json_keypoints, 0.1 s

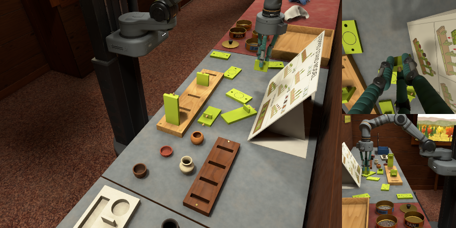R 664 68 128, 1 0 -100, 86 50 1, 19. Base. Camera 825 -942 684, -41 64 -65, 87 49 -7
{"arm": {"points": [663.2, 68.2, 247.9, 647.2, 58.0, 127.8, 681.1, 77.8, 128.0]}, "base": [0.0, 0.0, 0.000]}

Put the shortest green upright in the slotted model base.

{"arm": {"points": [663.2, 66.8, 247.9, 649.7, 58.4, 127.8, 678.6, 75.3, 128.1]}, "base": [-1.4, 27.1, 0.000]}
